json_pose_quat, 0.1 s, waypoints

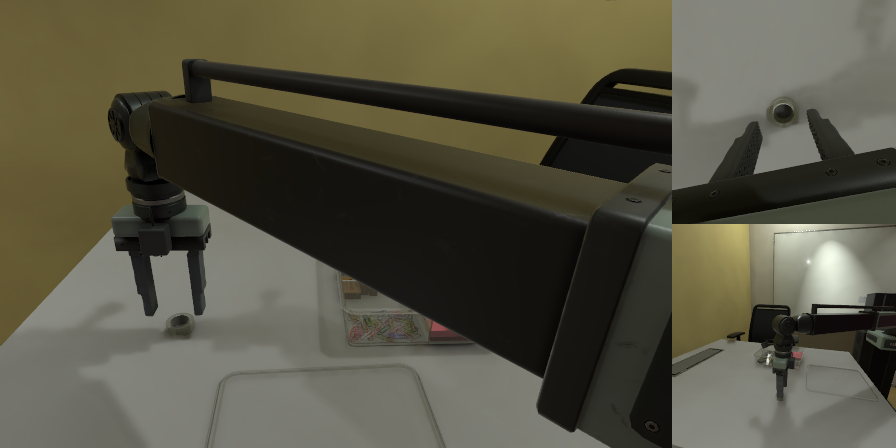R 614 -679 48, 0 1 -100, -100 3 0, 56. Camera 442 -151 404, -9 -91 -40, -100 9 3
{"arm": {"position": [0.614, -0.679, 0.048], "rotation": [0.002, -0.697, 0.717, 0.004], "gripper": 0.056}}

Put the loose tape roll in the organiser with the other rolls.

{"arm": {"position": [0.614, -0.678, 0.046]}}
